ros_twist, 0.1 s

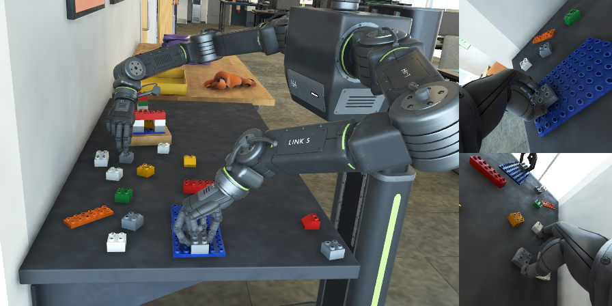R 524 -210 51, 0 0 -100, 30 95 0, 52, tips 13 7 105, 20 71 106, 5 72 105, -8 34 55, -18 33 50. L 427 243 22, 1 0 -100, -99 16 -1, 25, tips 14 -19 104, 21 -57 105, 3 -57 104, -8 -36 47, -19 -36 42. Base. Camera 606 955 465, -29 -89 -35, -96 28 7

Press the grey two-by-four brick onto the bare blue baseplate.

right_twist: {linear: {x: 0.001, y: 0.004, z: -0.071}, angular: {x: 0.00, y: 0.00, z: 0.00}}
right_gripper: {position: 0.052}
right_thumb: {thumb_x: 0.000, thumb_y: 0.000, thumb_z: 0.000}
right_index: {index_x: 0.000, index_y: 0.000, index_z: 0.000}
right_middle: {middle_x: 0.000, middle_y: 0.000, middle_z: 0.000}
right_ring: {ring_x: 0.000, ring_y: 0.000, ring_z: 0.000}
right_little: {little_x: 0.000, little_y: 0.000, little_z: 0.000}
left_twist: {linear: {x: 0.001, y: 0.001, z: 0.003}, angular: {x: 0.00, y: 0.00, z: 0.00}}
left_gripper: {position: 0.013}
left_thumb: {thumb_x: -0.005, thumb_y: 0.116, thumb_z: 0.030}
left_index: {index_x: 0.010, index_y: -0.056, index_z: 0.012}
left_middle: {middle_x: 0.001, middle_y: -0.056, middle_z: 0.016}
left_ring: {ring_x: 0.000, ring_y: 0.000, ring_z: 0.000}
left_little: {little_x: 0.000, little_y: 0.000, little_z: 0.000}
cmd_vel: {linear: {x: 0.000, y: 0.000}, angular: {z: 0.00}}
